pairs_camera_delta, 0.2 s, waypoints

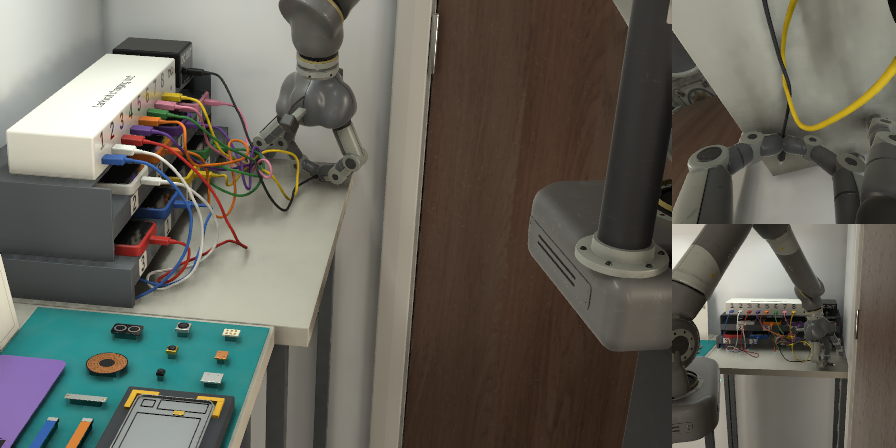R -27 -73 1592, -1 82 58, -88 -27 38, 0, tips 0 -13 158, 30 111 168, 0 7 159, -30 103 172. Base. Camera 1415, 4 -92 -39

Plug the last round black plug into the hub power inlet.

position x=+1 y=+2 z=+1 rotation rx=-0.2 ry=+0.2 rz=-0.8 thumb thumb_x=+0 thumb_y=+9 thumb_z=-6 index index_x=+0 index_y=-4 index_z=+2 middle middle_x=+0 middle_y=-14 middle_z=-9 ring ring_x=+0 ring_y=+1 ring_z=+0 | base forward=+0 left=+0 turn_left=+0.0
